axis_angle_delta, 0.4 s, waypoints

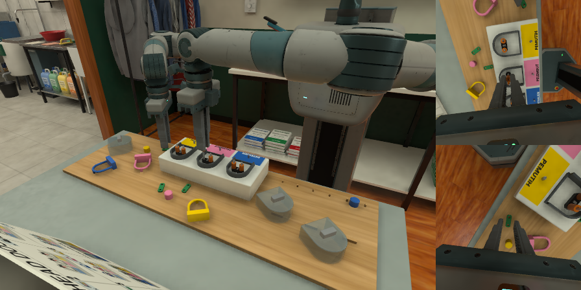R 460 -424 895, 0 0 -100, 85 53 0, 28. L 505 -215 975, 0 0 -100, -99 -12 0, 11. Camera 971 186 1327, -69 -52 -50, -59 81 -3

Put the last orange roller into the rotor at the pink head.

left position: 0.0 0.0 -1.0; gripper: 0.0
